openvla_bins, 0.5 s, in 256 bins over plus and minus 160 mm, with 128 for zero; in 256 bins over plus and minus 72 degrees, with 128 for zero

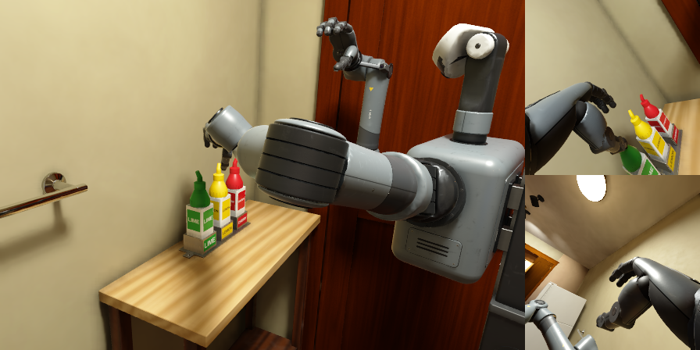R 176 -304 878, -49 51 -70, -23 -85 -47, 68, tips 17 4 124, 27 89 125, 6 89 125, -16 89 121. L -107 -55 953, -16 64 76, 22 77 -60, 61, tips 17 -8 123, 27 -86 125, 6 -86 125, -16 -86 121. Base. Camera 521, 4 -96 -28

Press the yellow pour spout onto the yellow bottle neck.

128 128 128 128 128 128 183 128 128 128 128 128 128 128 128 128 128 128 128 141 115 87 128 128 128 212 128 131 128 128 125 128 128 125 128 128 124 128 128 128 128
